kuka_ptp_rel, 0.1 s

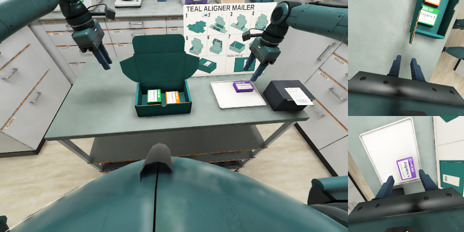R joints 102 43 -114 57 112 -81 -79, 580 -372 970, 0 10 -99, 100 -3 -1, 67. L joints 95 31 -86 64 99 -93 -55, 584 194 1042, 0 -17 -99, -100 -1 0, 26. Torso joints 400. Base. Head -5 52. Camera 104 -7 1321, 61 -5 -79, -9 -100 0

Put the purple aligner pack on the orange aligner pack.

R: PTP_REL {A1 -1.66, A2 -0.21, A3 -0.38, A4 -0.19, A5 0.05, A6 1.98, A7 -0.39}
L: PTP_REL {A1 -0.01, A2 0.22, A3 0.02, A4 0.38, A5 -0.01, A6 0.07, A7 0.15}
